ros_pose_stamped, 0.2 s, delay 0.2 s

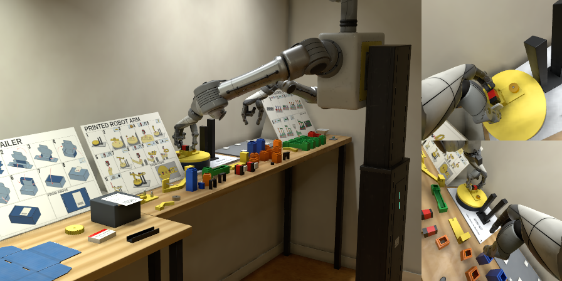R 529 -86 192, 0 0 -100, 89 45 0, 20, tips 14 25 134, 17 76 135, 7 47 80, -11 43 71. L 695 185 108, -1 -2 -100, -100 1 1, 59, tips 12 -13 134, 26 -88 135, 7 -88 135, -11 -44 71. Base. Camera -759 2057 604, 57 -80 -20, -82 -58 0
right_pose: {position: {x: 0.5287, y: -0.0857, z: 0.1918}, orientation: {x: -0.523, y: -0.852, z: 0.000, w: 0.000}}
right_gripper: {position: 0.0198}
right_thumb: {thumb_x: 0.0144, thumb_y: 0.0254, thumb_z: 0.1343}
right_index: {index_x: 0.0167, index_y: 0.0757, index_z: 0.1354}
right_middle: {middle_x: 0.0067, middle_y: 0.0470, middle_z: 0.0800}
right_ring: {ring_x: -0.0106, ring_y: 0.0434, ring_z: 0.0710}
left_pose: {position: {x: 0.6948, y: 0.1854, z: 0.1080}, orientation: {x: 0.705, y: -0.709, z: 0.001, w: 0.010}}
left_gripper: {position: 0.0586}
left_thumb: {thumb_x: 0.0125, thumb_y: -0.0131, thumb_z: 0.1337}
left_index: {index_x: 0.0259, index_y: -0.0877, index_z: 0.1354}
left_middle: {middle_x: 0.0070, middle_y: -0.0882, middle_z: 0.1352}
left_ring: {ring_x: -0.0112, ring_y: -0.0439, ring_z: 0.0706}
base: {forward: 0.0000, left: 0.0000, turn_left: 0.000}

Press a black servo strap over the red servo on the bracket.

right_pose: {position: {x: 0.5285, y: -0.0858, z: 0.1919}, orientation: {x: -0.523, y: -0.852, z: 0.000, w: 0.000}}
right_thumb: {thumb_x: 0.0142, thumb_y: 0.0248, thumb_z: 0.1343}
right_index: {index_x: 0.0167, index_y: 0.0760, index_z: 0.1354}
right_middle: {middle_x: 0.0070, middle_y: 0.0471, middle_z: 0.0797}
right_ring: {ring_x: -0.0106, ring_y: 0.0432, ring_z: 0.0705}
left_pose: {position: {x: 0.6945, y: 0.1854, z: 0.1348}, orientation: {x: 0.705, y: -0.709, z: 0.000, w: 0.010}}
left_gripper: {position: 0.0588}
left_thumb: {thumb_x: 0.0125, thumb_y: -0.0128, thumb_z: 0.1336}
left_index: {index_x: 0.0259, index_y: -0.0875, index_z: 0.1354}
left_middle: {middle_x: 0.0064, middle_y: -0.0883, middle_z: 0.1352}
left_ring: {ring_x: -0.0112, ring_y: -0.0438, ring_z: 0.0712}
